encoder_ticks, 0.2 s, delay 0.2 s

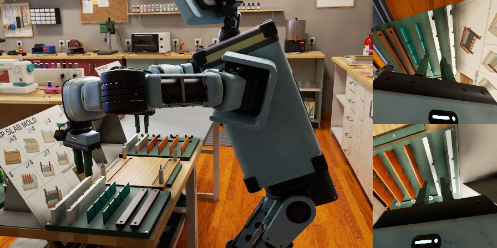R joints 101 54 -88 102 -98 83 -42, 495 -297 76, 1 1 -100, 100 -1 1, 26. L joints 124 53 -111 105 -86 77 114, 486 293 123, 0 1 -100, 90 -44 -1, 28. Torso joints 445. Base. Camera -27 1306 555, 19 -95 -26, -98 -19 -2
3197,2667,1042,3205,935,2992,1571,26,3461,2654,782,3241,1070,2929,3345,28,445,0,0,2048

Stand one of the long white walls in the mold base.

3197,2667,1042,3206,935,2993,1572,26,3412,2655,758,3185,1041,2876,3579,28,445,0,0,2048
